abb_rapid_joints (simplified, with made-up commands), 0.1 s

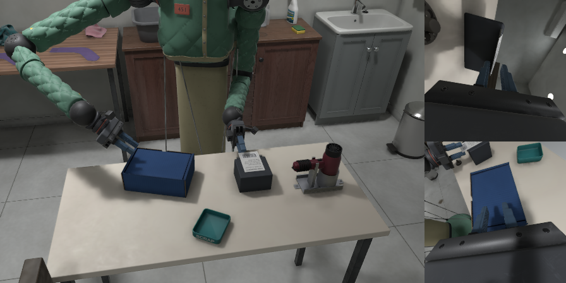R joints 48 60 -71 114 -76 42 -54, 646 -168 149, 6 78 -62, 100 -8 0, 30. L joints -29 -2 -6 128 -51 -25 -44, 546 230 81, 96 24 -14, 13 3 99, 24. Torso joints 808. Base. Camera 1678 204 964, -80 -7 -60, -9 100 0
T_ROB_R: MoveAbsJ [48.0,60.4,-70.8,114.2,-75.9,42.3,-53.7], v10, fine, tool0;
T_ROB_R: g_MoveTo 30.4;
T_ROB_L: MoveAbsJ [-28.5,-2.1,-6.3,127.7,-51.3,-24.6,-43.9], v10, fine, tool0;
T_ROB_L: g_MoveTo 24.3;
Set_torso [808.5];
Set_base [0.0,0.0,0.0];

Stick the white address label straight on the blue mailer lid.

T_ROB_L: MoveAbsJ [-28.5,-2.1,-6.3,127.7,-51.2,-24.7,-43.9], v10, fine, tool0;
T_ROB_L: g_MoveTo 0.3;
